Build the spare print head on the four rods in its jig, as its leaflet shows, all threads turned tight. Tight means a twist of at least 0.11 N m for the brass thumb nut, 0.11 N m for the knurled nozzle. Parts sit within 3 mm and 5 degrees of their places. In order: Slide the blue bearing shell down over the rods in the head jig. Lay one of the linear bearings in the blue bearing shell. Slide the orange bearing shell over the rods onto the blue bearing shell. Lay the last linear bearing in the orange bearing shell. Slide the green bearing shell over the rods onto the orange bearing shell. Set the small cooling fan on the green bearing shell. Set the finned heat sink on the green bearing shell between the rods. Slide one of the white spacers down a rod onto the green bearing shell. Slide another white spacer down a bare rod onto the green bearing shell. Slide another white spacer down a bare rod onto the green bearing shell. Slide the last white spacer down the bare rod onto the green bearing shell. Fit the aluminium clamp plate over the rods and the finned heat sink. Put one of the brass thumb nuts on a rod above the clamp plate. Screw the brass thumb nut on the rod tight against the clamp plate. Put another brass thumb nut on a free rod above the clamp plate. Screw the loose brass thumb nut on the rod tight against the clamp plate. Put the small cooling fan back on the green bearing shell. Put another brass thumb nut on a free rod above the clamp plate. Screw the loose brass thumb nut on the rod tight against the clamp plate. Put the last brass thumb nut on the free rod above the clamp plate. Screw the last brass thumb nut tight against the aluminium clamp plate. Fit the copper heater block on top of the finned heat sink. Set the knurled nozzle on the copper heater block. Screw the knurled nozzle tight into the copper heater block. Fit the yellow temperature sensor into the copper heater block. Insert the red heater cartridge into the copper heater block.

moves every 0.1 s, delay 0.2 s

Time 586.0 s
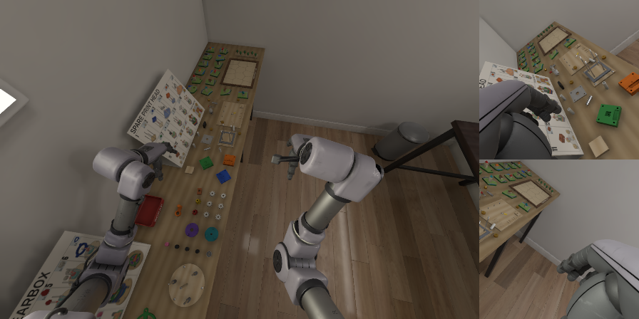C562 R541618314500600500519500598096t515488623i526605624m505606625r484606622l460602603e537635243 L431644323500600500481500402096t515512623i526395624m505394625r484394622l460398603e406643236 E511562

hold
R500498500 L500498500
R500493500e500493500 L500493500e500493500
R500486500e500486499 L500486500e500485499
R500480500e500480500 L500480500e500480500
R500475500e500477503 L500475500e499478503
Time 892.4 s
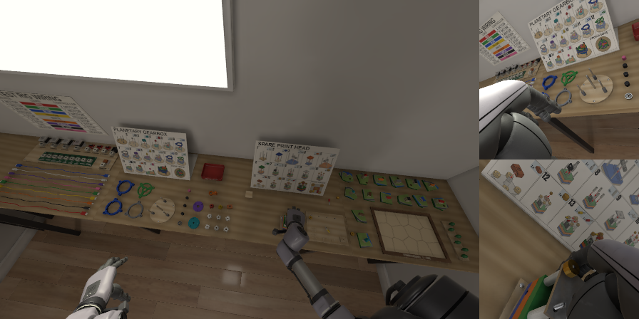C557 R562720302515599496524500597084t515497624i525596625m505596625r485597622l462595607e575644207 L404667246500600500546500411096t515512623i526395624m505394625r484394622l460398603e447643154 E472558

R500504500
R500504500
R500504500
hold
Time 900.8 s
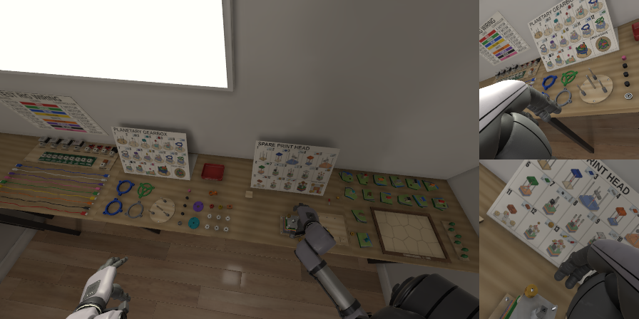C557 R565698299500600500512500599076t515501624i525592626m505592625r485592622l463591608e592637200 L404667246500600500546500411096t515512623i526395624m505394625r484394622l460398603e447643154 E472558

R495497502500499500500t500499500i500501500m500501500r500501500l500501500
R491495503501498499500t500496500i500504500m500504500r500504500l499504499
R493496502
hold
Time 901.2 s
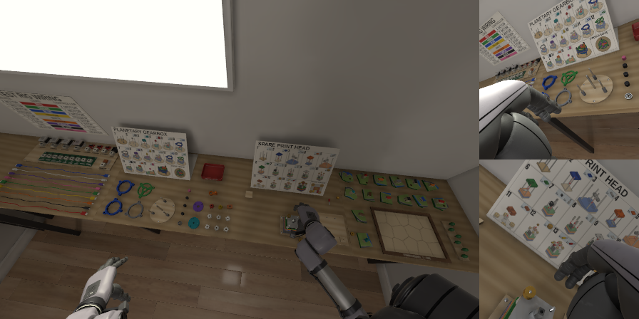C557 R565696300500600500512500599076t515501624i525593626m505592625r485592622l463592608e592637200 L404667246500600500546500411096t515512623i526395624m505394625r484394622l460398603e447643154 E472558

hold
hold
R500509500
R500517500
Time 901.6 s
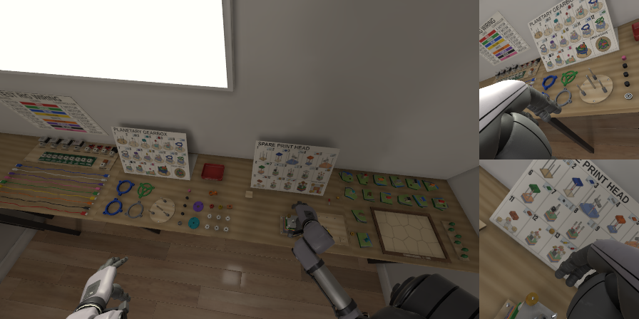C557 R563695300501600501511499599084t515497624i525596626m505596625r485596622l462595607e589638200 L404667246500600500546500411096t515512623i526395624m505394625r484394622l460398603e447643154 E472558

R500523500
R500526500
R500527500
R500527500
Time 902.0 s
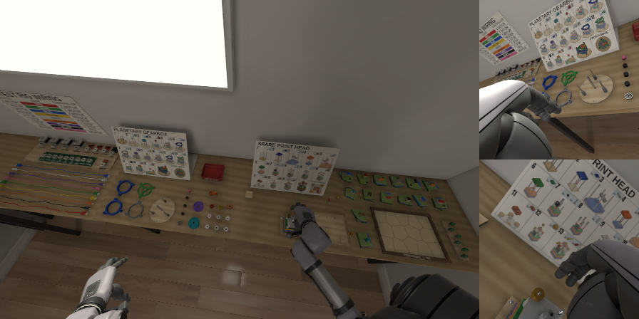C557 R563702300501600500511499599084t515497624i525596626m505596625r485596622l462595607e588638200 L404667246500600500546500411096t515512623i526395624m505394625r484394622l460398603e447643154 E472558

R500525500
R500522500
R500516500
R500511500
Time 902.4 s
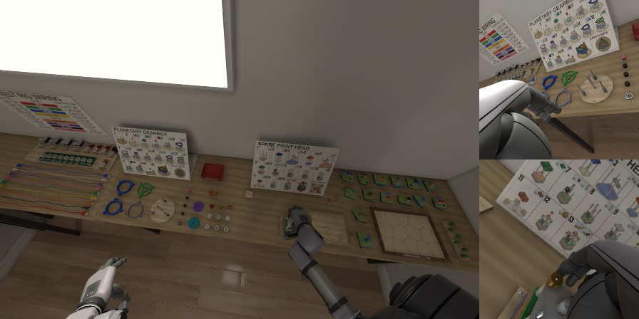C557 R563713300501600500510499599084t515497624i525596626m505596625r485596622l462595607e586640203 L404667246500600500546500411096t515512623i526395624m505394625r484394622l460398603e447643154 E472558

R500505500
R500502500
hold
hold
